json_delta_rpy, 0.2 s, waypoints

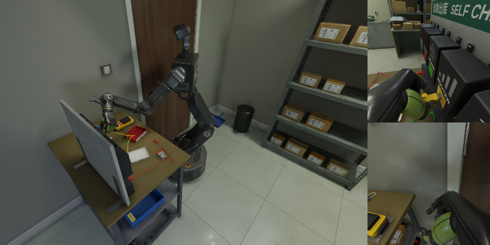R 323 95 121, 38 59 -71, 85 -53 0, 19, tips 15 23 124, 15 71 125, 6 43 74, -10 41 66, -21 39 59. L 370 707 223, 28 56 -78, 89 -46 -1, 3, tips 15 -35 123, 16 -60 125, 7 -45 63, -10 -44 56, -22 -42 50. Base. Camera -226 1385 909, 14 -79 -60, -98 -20 3

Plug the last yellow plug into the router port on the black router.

{"right": {"position": {"x": 0.3, "y": -0.1, "z": -0.1}, "grip": 0.19, "thumb": {"thumb_x": 0.1, "thumb_y": 0.1, "thumb_z": -0.2}, "index": {"index_x": -0.4, "index_y": -0.2, "index_z": -0.4}, "middle": {"middle_x": -0.1, "middle_y": 0.2, "middle_z": 0.3}, "ring": {"ring_x": -0.1, "ring_y": 0.0, "ring_z": 0.0}, "little": {"little_x": 0.6, "little_y": 0.1, "little_z": -0.7}}, "left": {"position": {"x": 2.3, "y": 2.6, "z": -0.1}, "rotation": {"roll": -0.1, "pitch": 0.1, "yaw": -0.3}, "grip": 0.00, "thumb": {"thumb_x": 3.0, "thumb_y": -17.5, "thumb_z": -6.0}, "index": {"index_x": 3.5, "index_y": 19.0, "index_z": -7.0}, "middle": {"middle_x": 0.0, "middle_y": -0.1, "middle_z": 0.0}, "ring": {"ring_x": -0.1, "ring_y": -0.2, "ring_z": -0.1}, "little": {"little_x": 0.4, "little_y": 0.0, "little_z": -0.1}}, "base": {"forward": -0.1, "left": 0.2, "turn_left": 0.0}}
